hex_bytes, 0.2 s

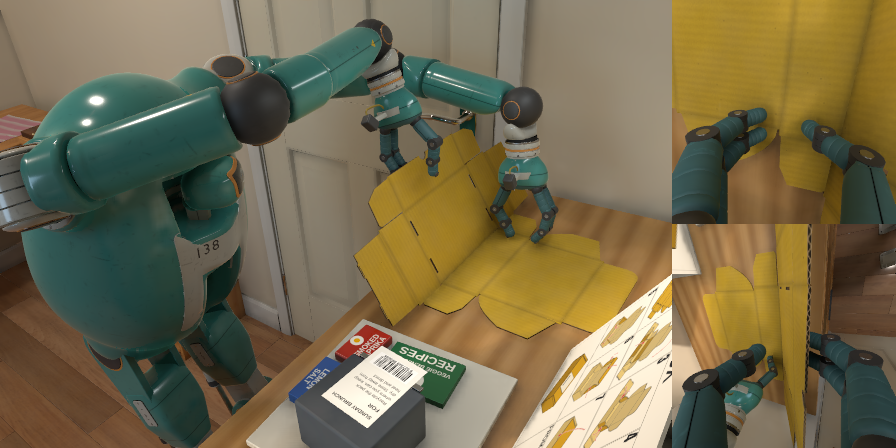R 106 446 916, 30 92 -24, -72 38 58, 37, tips 0 -28 145, 12 26 147, -12 27 147. L 304 599 930, 3 98 -22, -80 15 58, 35, tips 0 27 145, 12 -26 147, -12 -26 147. Base. Camera 1503, -5 51 86, 100 9 0

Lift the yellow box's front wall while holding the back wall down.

7F36187CD78B7F1805B8B800800800800800800800800800800800800800800800AC8800800800800800800800800800800800800
